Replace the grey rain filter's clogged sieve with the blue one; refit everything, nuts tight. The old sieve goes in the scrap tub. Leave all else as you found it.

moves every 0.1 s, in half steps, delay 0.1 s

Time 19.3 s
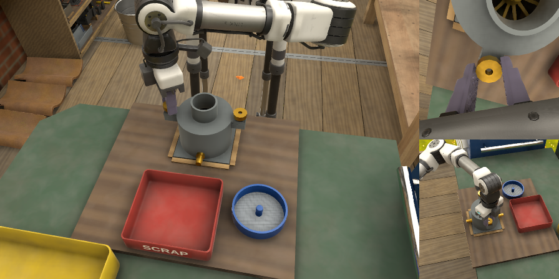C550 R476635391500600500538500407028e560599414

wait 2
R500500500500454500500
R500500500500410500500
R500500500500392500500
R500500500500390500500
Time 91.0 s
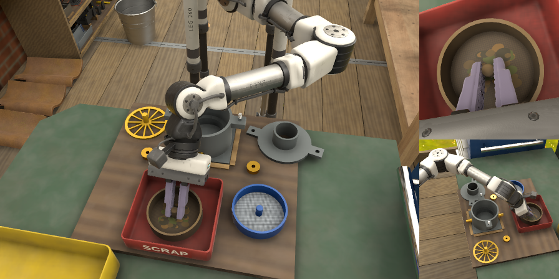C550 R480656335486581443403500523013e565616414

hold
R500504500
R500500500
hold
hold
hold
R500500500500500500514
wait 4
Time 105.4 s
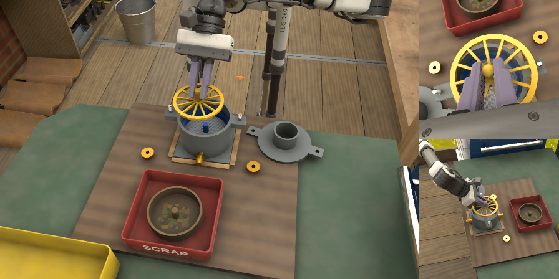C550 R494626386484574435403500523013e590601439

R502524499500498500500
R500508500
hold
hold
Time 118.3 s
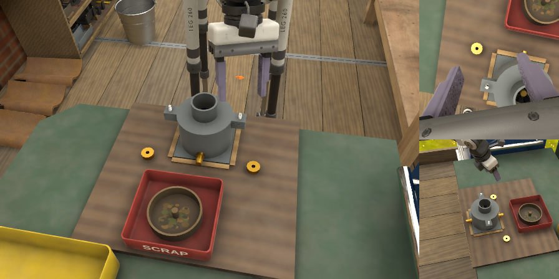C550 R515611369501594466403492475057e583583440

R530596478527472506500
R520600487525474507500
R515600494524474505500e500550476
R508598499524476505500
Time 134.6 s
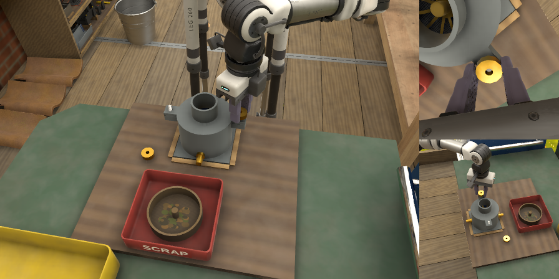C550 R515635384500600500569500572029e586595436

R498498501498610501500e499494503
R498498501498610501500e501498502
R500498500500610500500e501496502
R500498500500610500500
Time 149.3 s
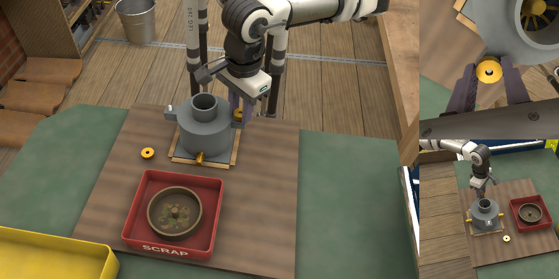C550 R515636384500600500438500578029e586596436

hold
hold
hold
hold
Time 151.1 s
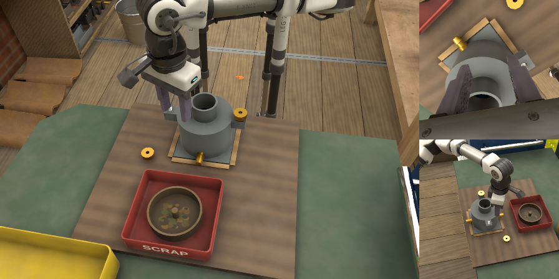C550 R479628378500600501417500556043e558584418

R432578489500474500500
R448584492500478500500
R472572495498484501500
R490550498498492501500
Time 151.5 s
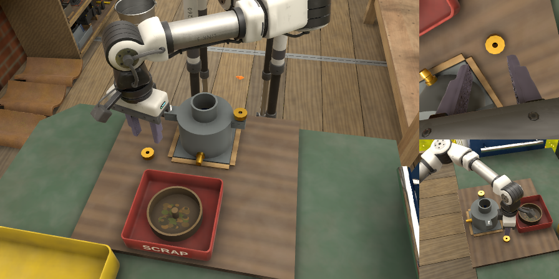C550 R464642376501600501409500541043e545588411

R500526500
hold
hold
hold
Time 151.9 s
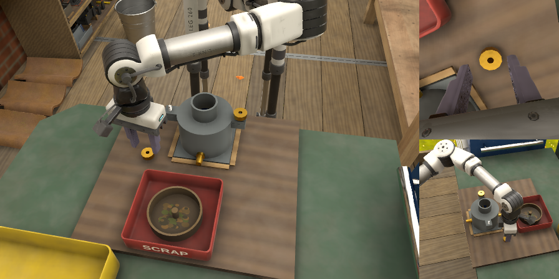C550 R462651375500600500407500536043e545591409

R501516502
R499532503
R499538503
R498534501
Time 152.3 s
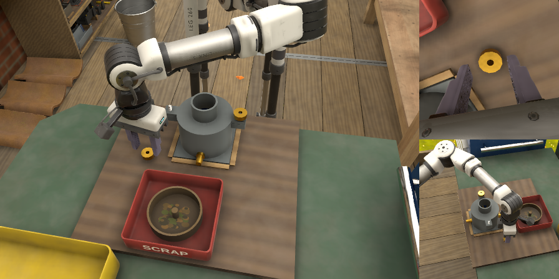C550 R462654376500600500407500536043e545592409

R500520500
hold
R500500500
R500500500500500500475
hold
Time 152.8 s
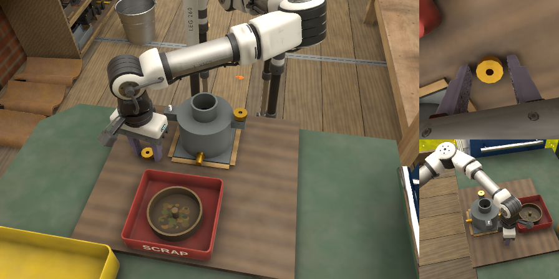C550 R462659376500600500407500536043e545594408

hold
hold
hold
hold
hold
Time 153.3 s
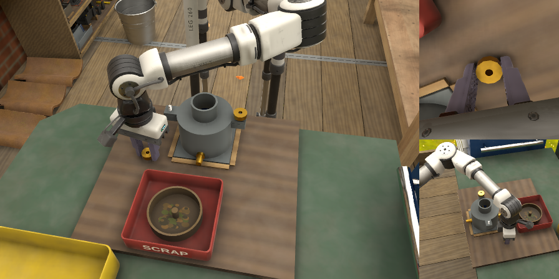C550 R462659376500600500407500536028e545594408

hold
R500486500500496500500
R500470500500490500500
R501454502500482500500
R503444501500472500500
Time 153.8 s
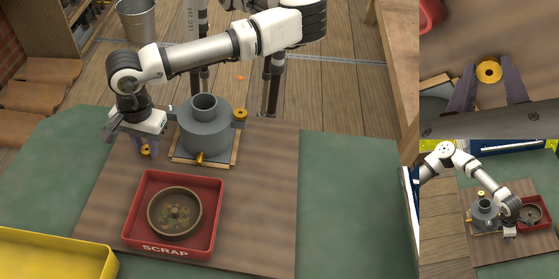C550 R462656376500600500406500533028e545593409

R503436503500466500500
R505434507500464500500e506484508
R509434509500464500500e508498503
R511436510500462500500e509486509
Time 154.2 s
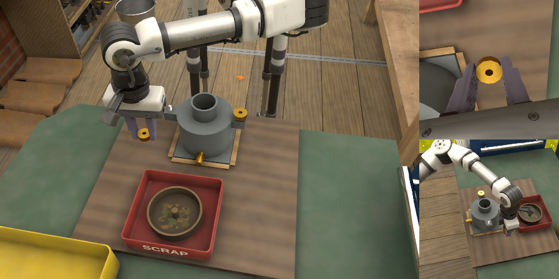C550 R463641377500600500400500507028e545587411

R513436514500462500500
R514436516500464500500e508476514
R517438519502464499500e512490508
R520442522502464499500e515484513
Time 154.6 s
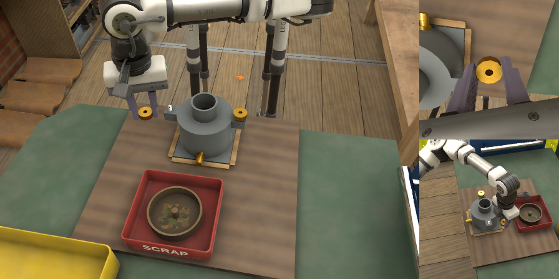C550 R466627380500600500402500480028e547583414

R524444524500464500500
R528448529500464500500
R531462535502464499500e529486522
R534480537502466499500e534506513
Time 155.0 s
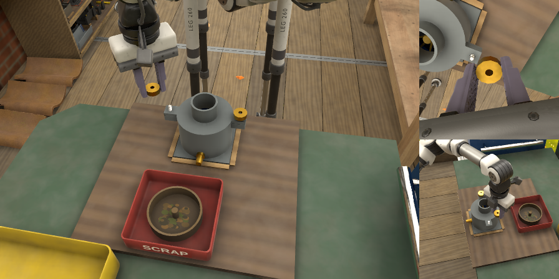C550 R470617385500600500410500457028e552578418

R526508528500468500500e533512510
R516530517500472500500e525512507
R508540508500484500500
R503536501500494500500
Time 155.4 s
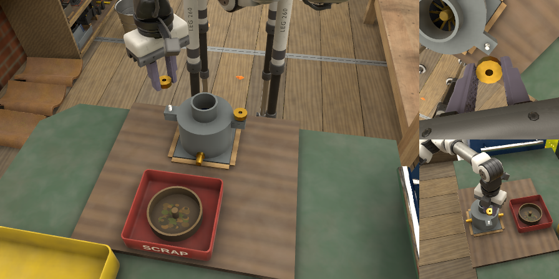C550 R476619391500600500423500436028e558579420

R498522501
hold
R500500500
hold
R500500500
R501504502
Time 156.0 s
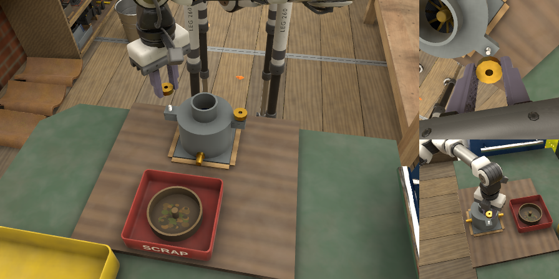C550 R476623391500600500424500435028e559581420

R503508501
R503510501
R502510499
R500510500
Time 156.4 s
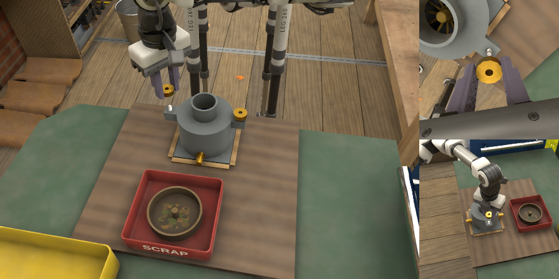C550 R476624391500600500424500435028e560582420

R500510500
R500512500
R500512500
R500510500
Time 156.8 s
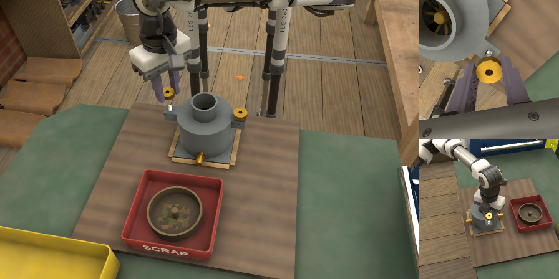C550 R476627391500600500424500435028e560583420

R500510500
R500510500
R500510500
R500510500
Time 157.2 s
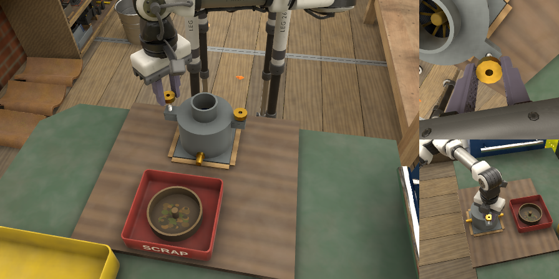C550 R476629391500600500424500435028e560583420

R500510500
R502510499
R502510499
R500510500
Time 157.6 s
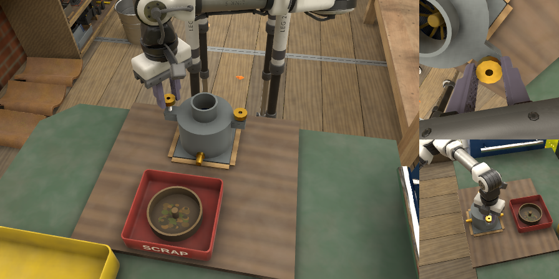C550 R476631391500600500424500435028e561584419

R498510501
R500510500
R500510500
R500510500
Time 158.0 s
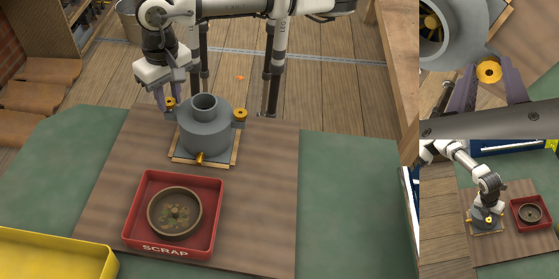C550 R476633391500600500424500435028e561585419

R500510500
hold
R500500500
hold
hold
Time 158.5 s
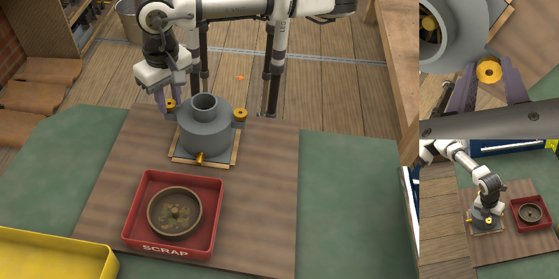C550 R476635391500600500424500435028e561586419

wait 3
R500500500500506500500
R500500500500544500500
R500500500500586500500
R500500500500606500500
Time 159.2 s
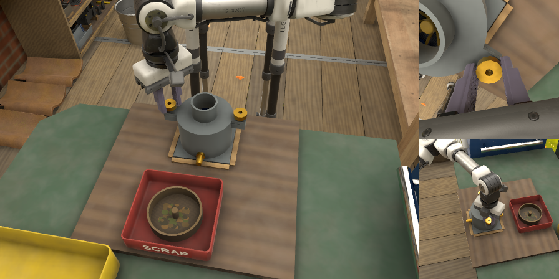C550 R476635391500600500416500446028e561587418

R500500500500608500500
R500500500500608500500
R501500502500608500500e498508496
R501502502500610500500
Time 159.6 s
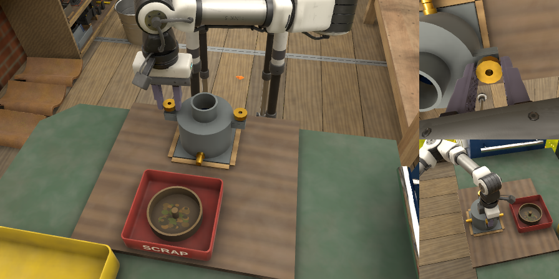C550 R476635391500600500402500521028e561594415

R501502502500610500500e502494504
R500502500500610500500
R502502499500608500500e501510497
R502502499500608500500e501496502
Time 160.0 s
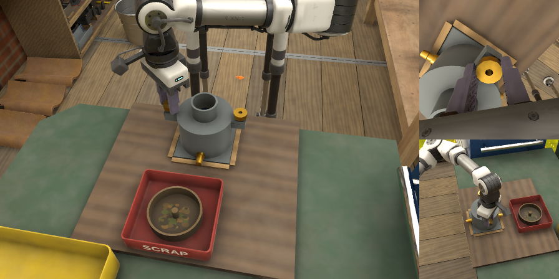C550 R476635391500600500447500585028e561595415

R502502499500610500500
R502502499500610500500e501494502
R502502499500610500500
R502502499499608498500e501494502
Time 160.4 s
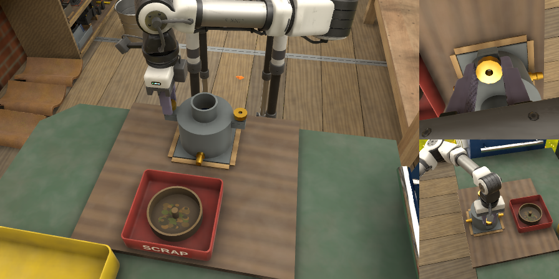C550 R476635391500600500515500599028e561595415

R502502499499608498500e502492504
R502502499500610500500
R502502499500610500500e503502501
R502502499500608500500e501496502
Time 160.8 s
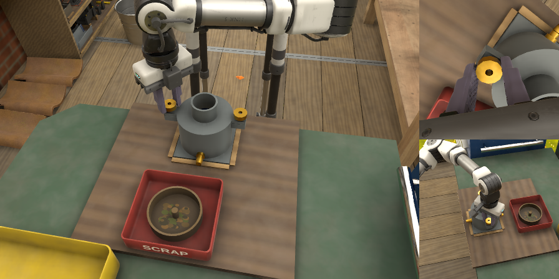C550 R476635391500600500587500550028e561595415

R502502499498608501500e502494504
R502502499498610501500e501498502
R500502500500610500500
R500502500500610500500e499518494
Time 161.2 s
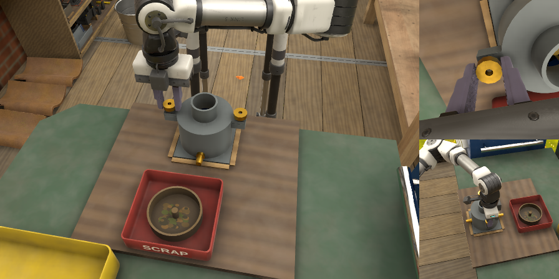C550 R476635391500600500596500472028e561594415

R500502500500604500510e500498500
R500502500500580500500
R500502500500544500500
R500502500500480500500
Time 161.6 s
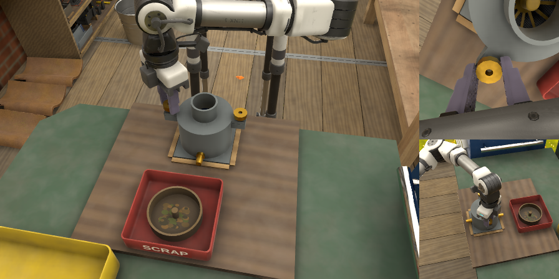C550 R476635391500600500558500419028e561596415

R500500500500422500500e503470512
R500498500500394500500
R500498500500390500500
R500500500500390500500
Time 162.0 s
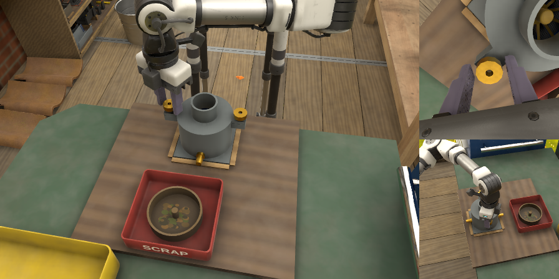C550 R476635391500600500583500444038e561591417

R500500500500390500500
R500500500500390500500e501486506
R502500499500390500500e503500501
R500500500500390500500e503508497
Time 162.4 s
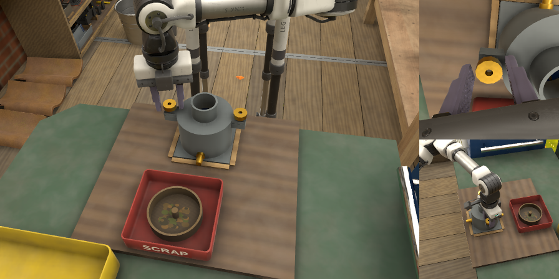C550 R476635391500600500598500522038e561585419

R500500500500390500500e500500500
R500500500500390500500e502504499
R499500498500388500500
R499500498500388500500e500500500
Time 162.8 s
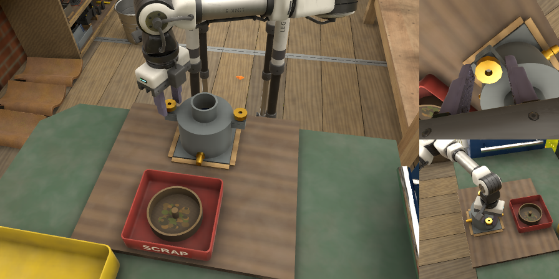C550 R476635391500600500552500586038e561586419

R500500500500390500500e503500501
R500500500500390500500e503510497
R500500500500390500500e501498502
R500500500500390500500e501508497
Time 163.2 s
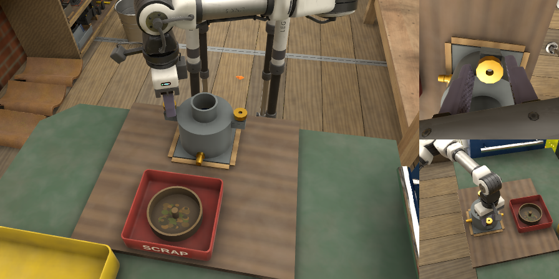C550 R476635391500600500473500596038e561586419

R500500500500390500500e501498502
R500500500500390500500e501498502
R501500502500388500500e501496502
R500500500500388500500e502502499
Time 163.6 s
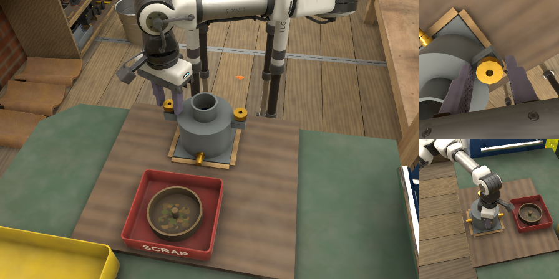C550 R476635391500600500412500547038e561586419

R500500500500390500500e500500500
R500500500500390500500e499504498
R500500500500390500500e500500500
R500500500500390500500e499504498
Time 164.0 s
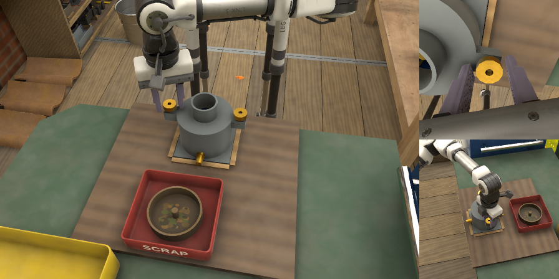C550 R476635391500600500403500477038e561586419

R500500500500390500500e499502498
R500500500500390500500
R500500500502394499480
R502500499500418500500
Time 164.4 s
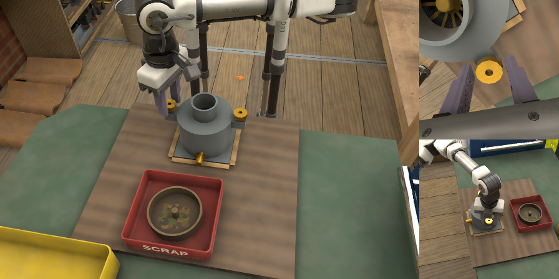C550 R476635391500600500458500409038e561585419

R500500500500448500500
R500500500500476500500
hold
hold
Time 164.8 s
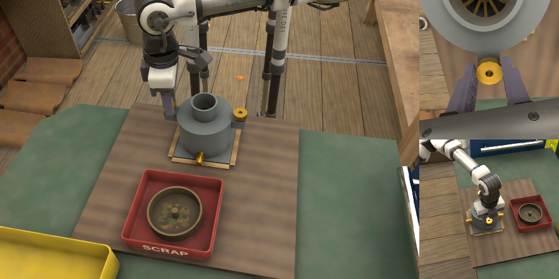C550 R476635391500600500499500400029e561579422

hold
hold
R500500500500544500500e503528488
R498500501500590500500
R498500501500608500500
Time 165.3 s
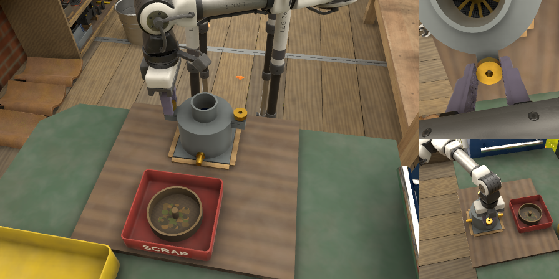C550 R476635391500600500479500402028e561581421

R498500501500610500500
R498500501500612500500
R499500503500612500500
R499500503500610500500e497542484
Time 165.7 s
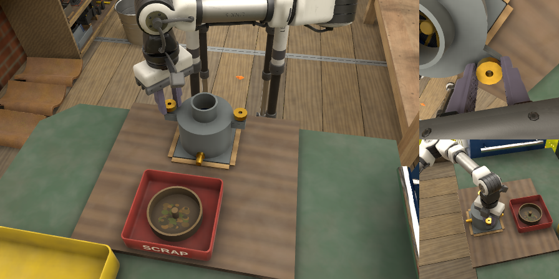C550 R476635391500600500415500447028e561590417

R499500503500610500500e499522492
R501500502500612500500e499506498
R501500502500612500500e499504498
R501500502500610500500e501496502
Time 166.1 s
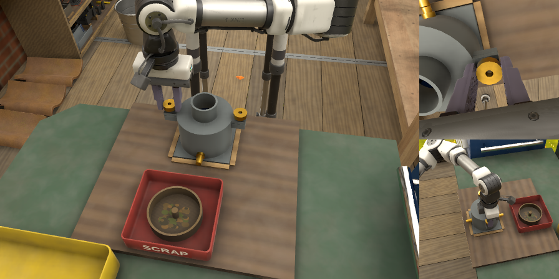C550 R476635391500600500401500515028e561594415

R501500502500610500500
R503500501499610498500e501494502
R503500501500610500500e501496502
R503500501500610500500
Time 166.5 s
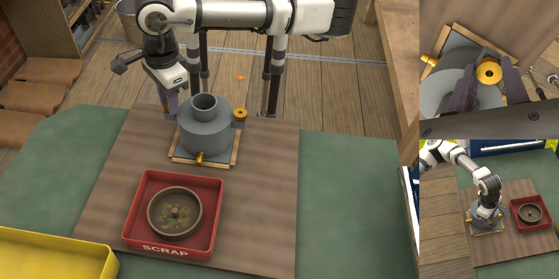C550 R476635391500600500452500587028e561595415

R503500501499610498500e500500500
R502500499499610498500
R504500498500610500500e502490504
R504500498500610500500
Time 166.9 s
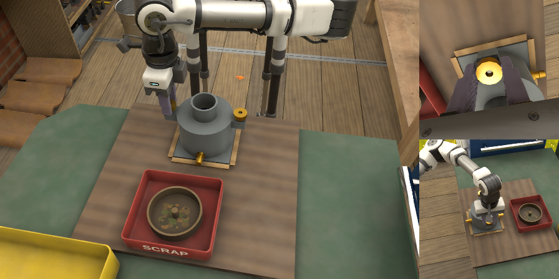C550 R476635391500600500530500595028e561595415

R504500498498608501500e500504500
R502500499498610501500e502494504
R502500499498610501500
R501500497498610501500e503496503
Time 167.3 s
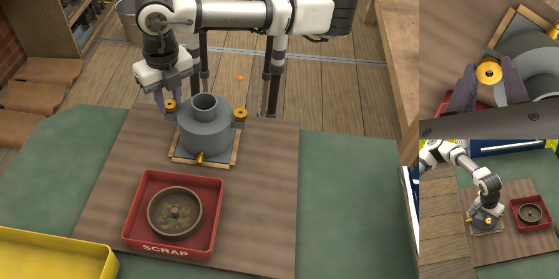C550 R476635391500600501590500544028e561595415

R501500497498610501500e501498502
R501500497498610501500e502492504
R501500497498610501500e503496503
R499500498498610501500
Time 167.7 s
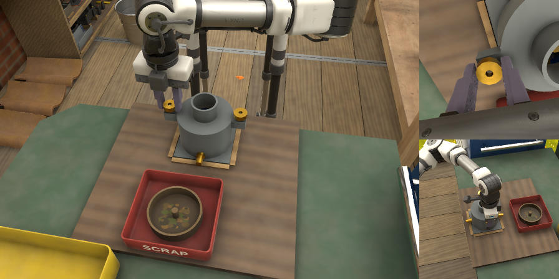C550 R476635391500600500594500466028e561595415

R499500498498604501510
R499500498500580500500
R499500498500544500500
R500500500500480500500
